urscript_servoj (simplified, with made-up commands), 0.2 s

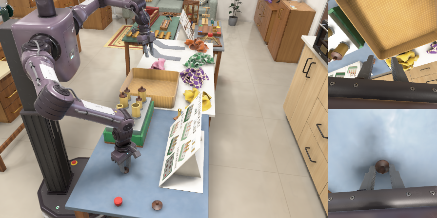R joints 83 64 -121 101 -53 -10 -17, 394 -339 32, 0 0 -100, -63 -78 0, 28. L joints 122 70 -116 110 -75 11 90, 483 307 306, 20 -17 -96, 66 76 0, 36. Torso joints 798. Base. Camera 537 -1143 937, 2 81 -58, 100 -1 3
right: servoj([1.4415, 1.1118, -2.1194, 1.7562, -0.9187, -0.1719, -0.2912])
right: rq_move(190)
left: servoj([2.1242, 1.2290, -2.0193, 1.9243, -1.3088, 0.1995, 1.5630])
left: rq_move(171)
set_torso([0.798])
set_base([0.000, 0.000, 0.0000])

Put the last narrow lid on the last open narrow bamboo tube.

right: servoj([1.4398, 1.1123, -2.1200, 1.7565, -0.9165, -0.1733, -0.2917])
right: rq_move(231)
